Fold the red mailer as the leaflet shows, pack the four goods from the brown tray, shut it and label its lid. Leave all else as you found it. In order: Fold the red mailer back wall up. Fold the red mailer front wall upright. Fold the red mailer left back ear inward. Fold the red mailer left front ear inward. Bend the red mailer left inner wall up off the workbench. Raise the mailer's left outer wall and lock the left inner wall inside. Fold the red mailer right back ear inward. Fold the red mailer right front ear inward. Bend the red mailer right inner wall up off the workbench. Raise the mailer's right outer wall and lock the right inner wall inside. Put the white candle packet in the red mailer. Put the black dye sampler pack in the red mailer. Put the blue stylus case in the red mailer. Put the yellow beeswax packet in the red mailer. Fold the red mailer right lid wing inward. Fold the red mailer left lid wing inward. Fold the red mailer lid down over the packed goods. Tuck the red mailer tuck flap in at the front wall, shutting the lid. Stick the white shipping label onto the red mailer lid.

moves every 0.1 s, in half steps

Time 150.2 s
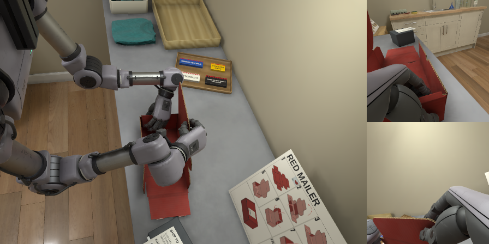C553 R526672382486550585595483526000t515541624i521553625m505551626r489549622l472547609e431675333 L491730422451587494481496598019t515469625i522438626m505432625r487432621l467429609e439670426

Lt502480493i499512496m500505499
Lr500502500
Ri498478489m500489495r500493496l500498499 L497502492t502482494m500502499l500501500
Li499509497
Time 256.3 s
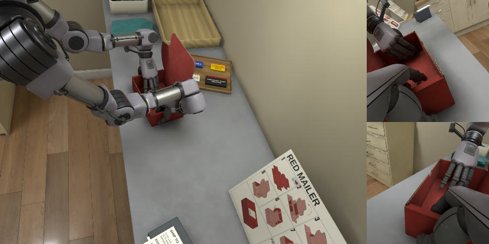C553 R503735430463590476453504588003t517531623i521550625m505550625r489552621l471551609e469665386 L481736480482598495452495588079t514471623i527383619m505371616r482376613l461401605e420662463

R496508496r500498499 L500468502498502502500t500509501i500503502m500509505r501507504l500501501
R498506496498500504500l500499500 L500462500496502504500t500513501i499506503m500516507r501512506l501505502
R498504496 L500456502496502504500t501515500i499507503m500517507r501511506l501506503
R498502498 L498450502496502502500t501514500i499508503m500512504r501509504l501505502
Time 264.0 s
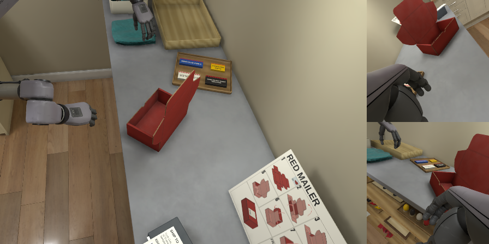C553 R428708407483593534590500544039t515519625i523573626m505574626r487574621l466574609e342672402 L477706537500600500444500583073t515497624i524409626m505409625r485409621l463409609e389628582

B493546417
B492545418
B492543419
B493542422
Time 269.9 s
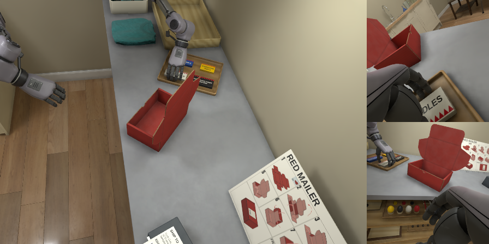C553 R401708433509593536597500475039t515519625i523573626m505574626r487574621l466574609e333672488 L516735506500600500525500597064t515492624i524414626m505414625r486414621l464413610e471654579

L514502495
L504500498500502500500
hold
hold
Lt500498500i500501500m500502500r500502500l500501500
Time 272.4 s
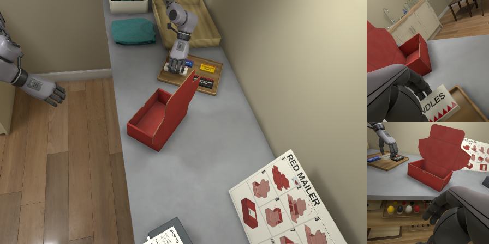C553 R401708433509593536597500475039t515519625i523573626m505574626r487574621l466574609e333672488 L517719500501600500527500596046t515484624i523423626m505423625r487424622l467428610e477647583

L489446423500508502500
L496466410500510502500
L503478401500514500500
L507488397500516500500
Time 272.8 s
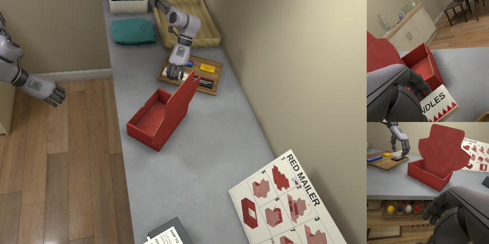C553 R401708433509593536597500475039t515519625i523573626m505574626r487574621l466574609e333672488 L516712480500600500535500594046t515484624i523423626m505423625r487424622l467428610e475660566

L507492399500514500500
L501494398500512500500
L495496398500510500500
L485500403500508498500
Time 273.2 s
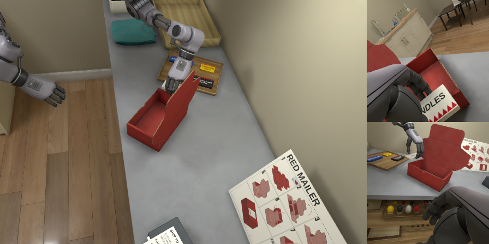C553 R401708432509593536597500475039t515519625i523573626m505574626r487574621l466574609e333672488 L516712458499600500543500590046t515484624i523423626m505423625r487424622l467428610e472669536

L478500404500506498500
L469500402500506500500
L466500407500504500500
L458502409500504498500
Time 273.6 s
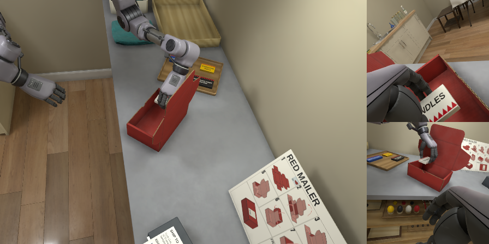C553 R401708432509593536597500475039t515519625i523573626m505574626r487574621l466574609e333672488 L509712437500600500547500588046t515484624i523423626m505423625r487424622l467428610e465669513

L452504414
L448504414500502500500
L451504422
L470502452
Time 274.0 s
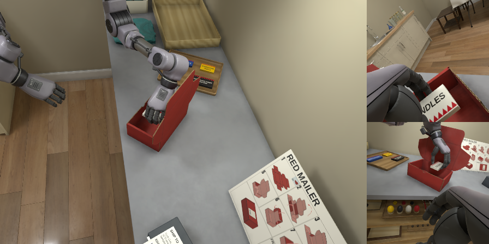C553 R401708432509593536597500475039t515519625i523573626m505574626r487574621l466574609e333672488 L499713421500600501548500588046t515484624i523423626m505423625r487424622l467428610e457666496

L489502485
hold
hold
L500530500
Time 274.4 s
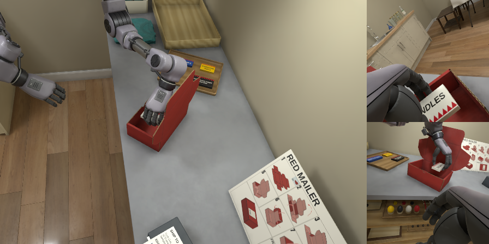C553 R401708433509593536597500475039t515519625i523573626m505574626r487574621l466574609e333672488 L498714419500600500548500588046t515484624i523423626m505423625r487424622l467428610e456666495

L500560500
L500572502
L500568500
L500558500498500498500
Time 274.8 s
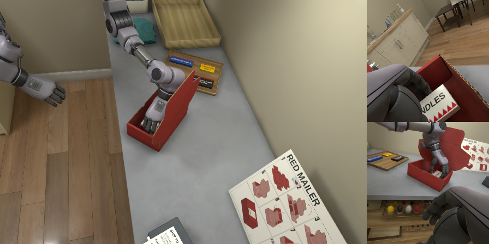C553 R401708433509593536597500475039t515519625i523573626m505574626r487574621l466574609e333672488 L497727419499600501548500588046t515484624i523423626m505423625r487424622l467428610e457665494

L500546500
L500536502
L500526500500500500500
L500514500
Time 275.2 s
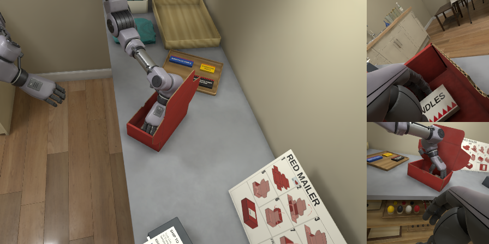C553 R401708433509593536597500475039t515519625i523573626m505574626r487574621l466574609e333672488 L497736419500600500548500588046t515484624i523423626m505423625r487424622l467428610e459664493

hold
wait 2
L500500500t500494499i500503499m500502499r500501500
Lt499500500i500501500m500501500r500501500
Lt500501500i500499500m500499500r500499500l500499500
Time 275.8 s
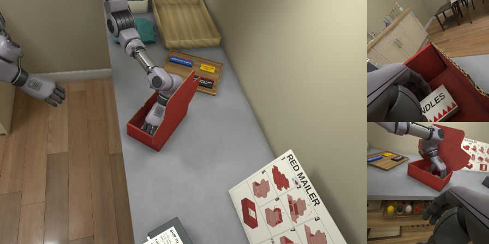C553 R401708433509593536597500475039t515519625i523573626m505574626r487574621l466574609e333672488 L497736419500600500548500588047t515485624i523422626m505423625r487424622l467428610e459664493

hold
Lt501500500i500499500m500498500r500498500l500498500
Lt500501500i500498500m500498500r500498500l500498500
Lt500505500i500495500m500495500r500495500l499495500
Lt500506500i501494500m500494500r499493500l498491500
Ll499493500
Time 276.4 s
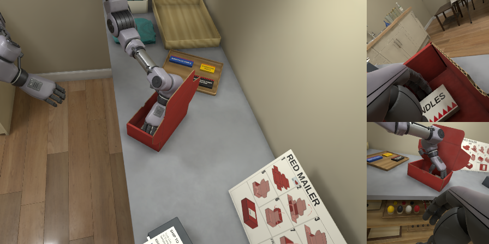C553 R401708433509593536597500475039t515519625i523573626m505574626r487574621l466574609e333672488 L497736419500600500548500588059t515490625i524416626m505416625r486417622l465419610e459664493

Lt500502500i500498500l499495500
Ll499497500
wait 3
L500496500
L500490500
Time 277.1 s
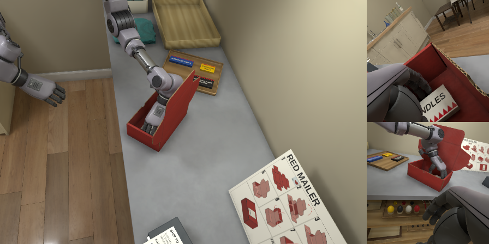C553 R401708433509593536597500475039t515519625i523573626m505574626r487574621l466574609e333672488 L497735419500600500548500588061t515491625i524415626m505415625r486415622l464415610e459664493

L500476500
L500462500
L500462500
hold
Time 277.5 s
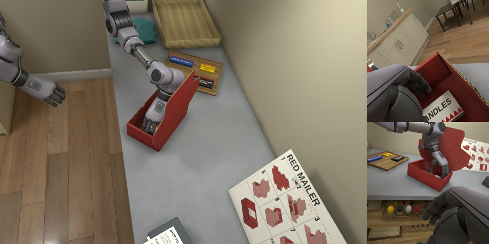C553 R401708433509593536597500475039t515519625i523573626m505574626r487574621l466574609e333672488 L498729419500600500548500588061t515491625i524415626m505415625r486415622l464415610e457665495

L500498500
hold
hold
L505460512t500504500i500496500m500496500r500496500l499496500
L512422527
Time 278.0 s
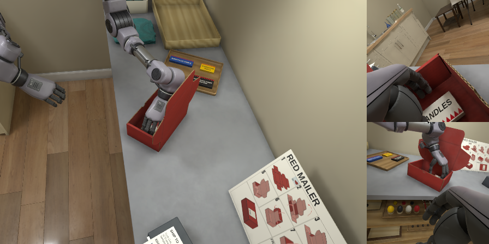C553 R401708432509593536597500475039t515519625i523573626m505574626r487574621l466574609e333672488 L498725420500600500548500588063t515492625i524414626m505414625r486414622l464414610e457666496

L520424548500498500500
L526448566500496500500
L531470584500496502500t500501500r500499500l500499500
L534486591502496502500
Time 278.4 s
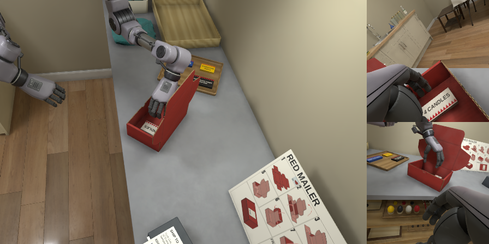C553 R401708433509593537597500475039t515519625i523573626m505574626r487574621l466574609e333672488 L502713431501600499547500588069t515495625i524411626m505411625r485411622l463411609e459670508

L536492595502494500500
L534496593500494500500
L536498591500494502500
L542498591500494502500
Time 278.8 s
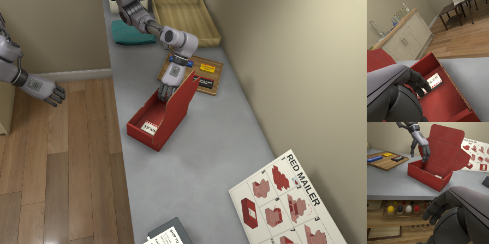C553 R401708433509593537597500475039t515519625i523573626m505574626r487574621l466574609e333672488 L511712454500600500542500591070t515496625i524411626m505411625r485411622l463410609e467671530

L548498588500494500500
L550500586500492500500
L555502583500490500500
L559502579500490500500
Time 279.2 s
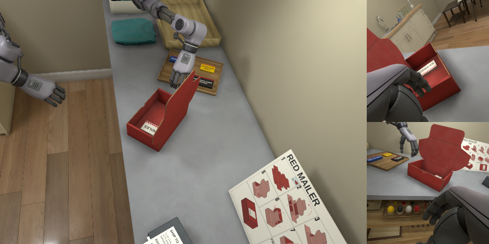C553 R401708433509593537597500475039t515519625i523573626m505574626r487574621l466574609e333672488 L523712473500600500537500593070t515496625i524411626m505411625r485411622l463410609e477664551

L563502577500490500500
L569504574500490500500
L574506566500492500500
L577512557500492500500
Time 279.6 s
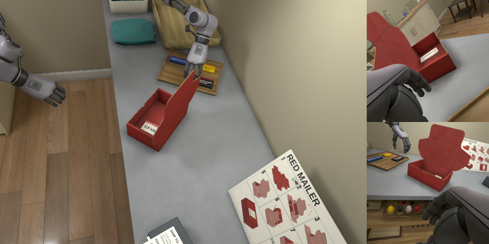C553 R401708433509593537597500475039t515519625i523573626m505574626r487574621l466574609e333672488 L537712489500600500530500595070t515496625i524411626m505411625r485411622l463410609e487654562

L581524549500494500500
L576536540500496500500
L546526520
hold
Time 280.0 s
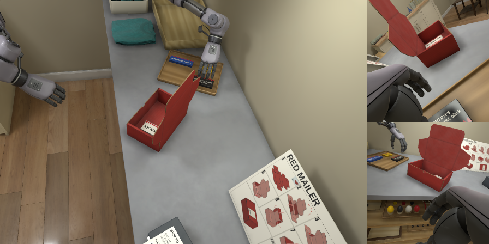C553 R401708433509593536597500475039t515519625i523573626m505574626r487574621l466574609e333672488 L552718497499600499527501596070t515496625i524411626m505411625r485411622l463411609e493651556

hold
hold
L500528498
L500554500
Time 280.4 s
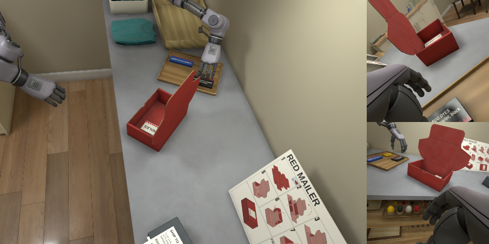C553 R401708433509593536597500475039t515519625i523573626m505574626r487574621l466574609e333672488 L552719497500600500527500596070t515496625i524411626m505411625r485411622l463410609e492652554

L498556498
L500548500
L502538500
L500530500
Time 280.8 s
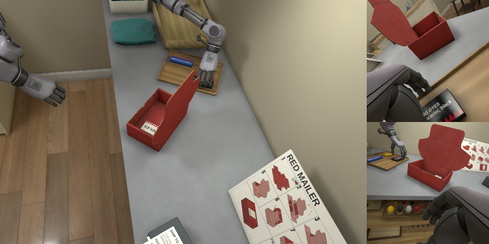C553 R401708433509593536597500475039t515519625i523573626m505574626r487574621l466574609e333672488 L552731497500600500527501596070t515496625i524411626m505411625r485411622l463411609e492654546

L500524500
L500520500
L500512500
L500504500
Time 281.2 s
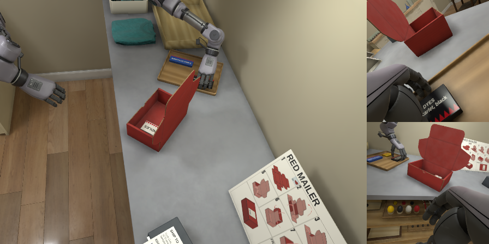C553 R401708432509593536597500475039t515519625i523573626m505574626r487574621l466574609e333672488 L552735497500600500527500596070t515496625i524411626m505411625r485411622l463411609e492655543

hold
hold
Lt500497500i500502500m500503500r500503500l501503500
Lt500494500i500505500m500507500r501507500l501506500
Lt500490500i499508500m500510500r501510500l502509500
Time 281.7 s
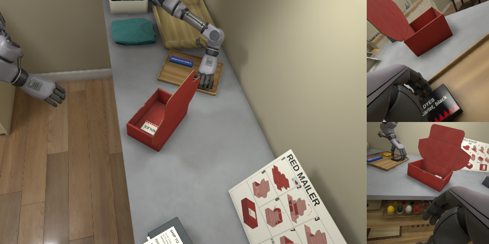C553 R401708433509593536597500475039t515519625i523573626m505574626r487574621l466574609e333672488 L552736497500600500527500596065t515493625i524413626m505414625r486414622l464414609e492655543

Lt500489500i499510500m500511500r501511500l502509500
Lt500489500i499511500m500511500r501511500l501506500
Lt500501500i500499500m500501500r500504500l501504500
Lt500495499i500499499r500501500
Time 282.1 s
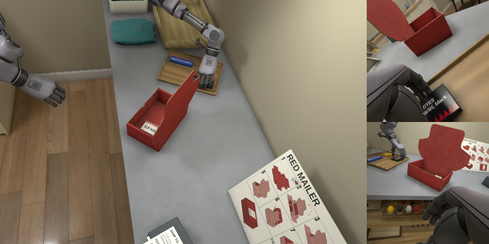C553 R401708433509593536597500475039t515519625i523573626m505574626r487574621l466574609e333672488 L552735497500600500527500596052t515489625i523422626m505423626r487424622l466423609e492655543

Lt500489499i500501499m500500499
Lt500487498i500504499
Lt500487499i499507500m500505499
Lm500506499r500502499l501503500
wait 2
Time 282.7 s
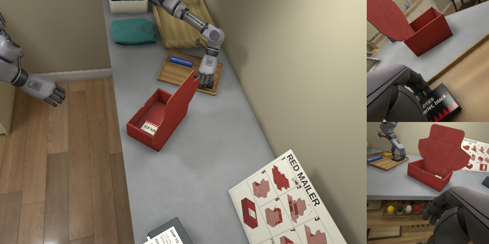C553 R401708433509593536597500475039t515519625i523573626m505574626r487574621l466574609e333672488 L552736497500600500527500596050t515486624i523421626m505422625r486422622l466426609e492655543

Lr500501500
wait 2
L500476500
L500450498
L491428489
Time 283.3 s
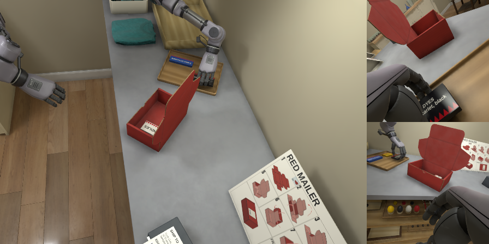C553 R401708433509593536597500475039t515519625i523573626m505574626r487574621l466574609e333672488 L552730497500600500527500596050t515487625i523421626m505422625r486422622l467427609e492655547

L479418472500502500500
L464426455500506500500
L451444444500508502500
L436466437500508502500
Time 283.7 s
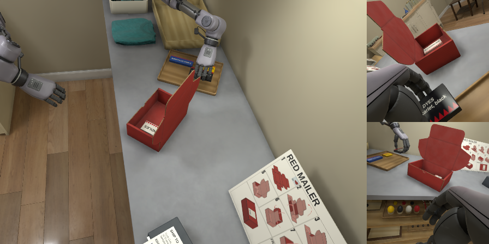C553 R401708433509593537597500475039t515519625i523573626m505574626r487574621l466574609e333672488 L545715488500600500530500595050t515487625i523421626m505422625r486422622l467427609e489655555

L426482438500510500500
L420492439498510500500
L423494441498510502500
L424494438500510502500
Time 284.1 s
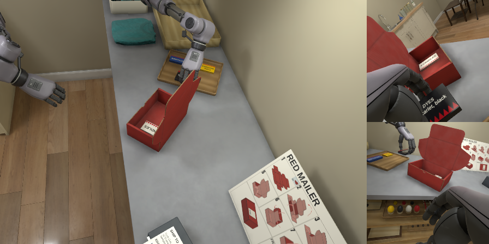C553 R401708433509593536597500475039t515519625i523573626m505574626r487574621l466574609e333672488 L528712475500600500537500593050t515487625i523421626m505422625r486422622l467427609e481662551

L428496432500510500500
L437500425500508500500
L447500418500508500500
L456500411500508500500
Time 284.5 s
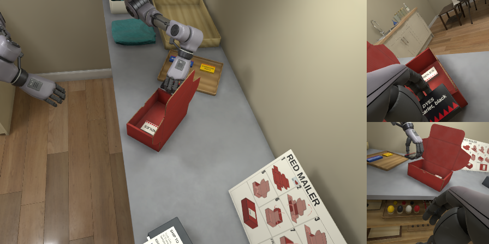C553 R401708433509593536597500475039t515519625i523573626m505574626r487574621l466574609e333672488 L514712459500600500543500590050t515487625i523421626m505422625r486422622l467427609e470670535

L466502407500508500500
L474506406500506500500
L480506409500506500500
L489502447
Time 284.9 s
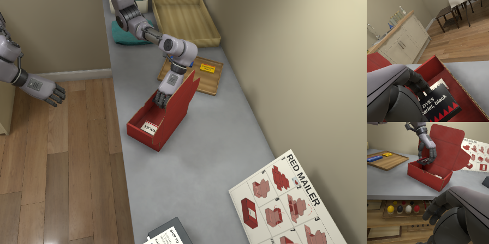C553 R401708432509593536597500475039t515519625i523573626m505574626r487574621l466574609e333672488 L507713438500600500548500588050t515487625i523421626m505422625r486422622l467427609e463670512

L498500482
hold
hold
L500530500t502488498
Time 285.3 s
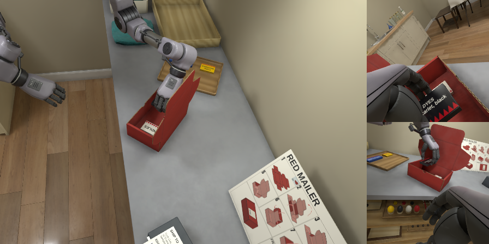C553 R401708433509593536597500475039t515519625i523573626m505574626r487574621l466574609e333672488 L507713436500600500548500587050t515487625i523421626m505422625r486422622l467427609e463669510

L500560502
L498572502
L500570500
L500558500
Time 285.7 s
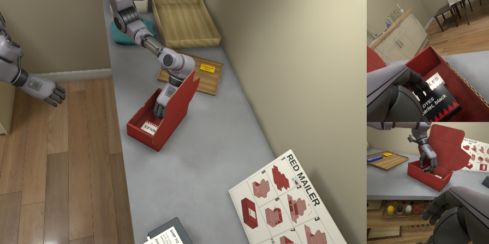C553 R401708433509593536597500475039t515519625i523573626m505574626r487574621l466574609e333672488 L507727436500600500548500588050t516486624i523421626m505422625r486422622l467427609e463669509

L500544500
L500534500
L500526500
L500514500
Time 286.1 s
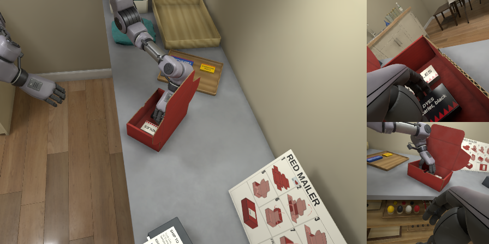C553 R401708433509593536597500475039t515519625i523573626m505574626r487574621l466574609e333672488 L507735436500600500548500588050t516486624i523421626m505422625r486422622l467427609e463668507

hold
L500500500t500488499
hold
Lt500491499i500504499m500503499
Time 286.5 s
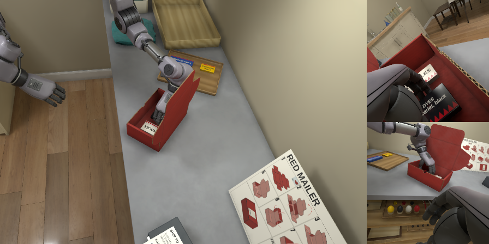C553 R401708433509593536597500475039t515519625i523573626m505574626r487574621l466574609e333672488 L507736436500600500548500588050t516486624i523421626m505422625r486422622l467427609e463668507

Lt500497500i500501500m500501500r500501500
Lt501500500i500499500m500499500r500499500
Lt500501500l500499500
Li500499500m500499500r500499500l500498500
Lt500501500i500499500m500499500r500498500
Lt500503500i500497500m500497500r500496500l499496500
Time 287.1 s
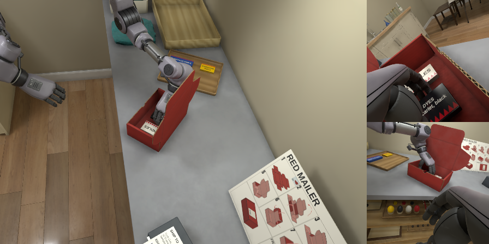C553 R401708433509593536597500475039t515519625i523573626m505574626r487574621l466574609e333672488 L507736436500600500548500588054t516489624i524419626m505420626r486421622l466426609e463668507

Lt500506500i501494500m500493500r499492500l498492500
Lr499493500l498491500
Ll499493501
Lt500501500
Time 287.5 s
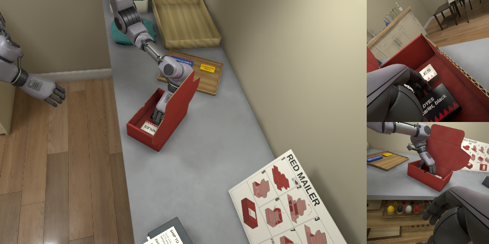C553 R401708433509593536597500475039t515519625i523573626m505574626r487574621l466574609e333672488 L507736436500600500548500588066t516494624i524413626m505413626r486413622l464415610e463668507

Ll500498500
Ll500498499
hold
L500498500l499496499
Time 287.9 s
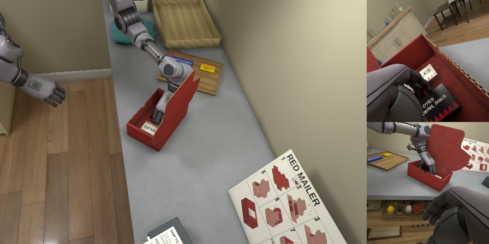C553 R401708433509593536597500475039t515519625i523573626m505574626r487574621l466574609e333672488 L507736436500600500548500588066t516494624i524413626m505413626r486413622l464416610e463668507

L500492500
L500484500
L500470500l500499500
L500460500
